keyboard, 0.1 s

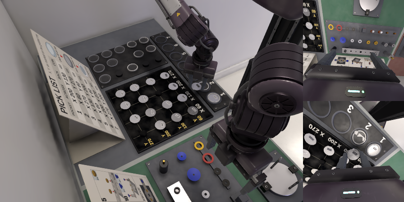R 163 682 613, 0 100 0, 95 0 -33, 39. L 161 505 210, 0 100 0, 47 0 -88, 110. Base. Camera 742, -2 79 62, 100 2 0

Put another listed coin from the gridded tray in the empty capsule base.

R> d10 f3 w9 x5
